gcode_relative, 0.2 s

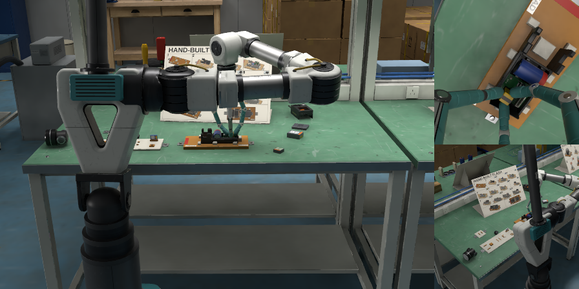R 367 -331 842, 3 -5 -100, 100 9 3, 11, tips 0 -11 197, 9 6 197, -14 4 199. Base. Camera -1201 -416 1398, 93 8 -35, 8 -100 -2

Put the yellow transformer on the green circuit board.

G91 G1 X0.4 Y-0.1 Z-1.3 A-0.4 B0.4 C0.5 S0.0
M100 (thumb) 0.0 1.4 -0.2
M100 (index) -2.0 -1.0 -0.9
M100 (middle) 2.0 -1.0 0.0
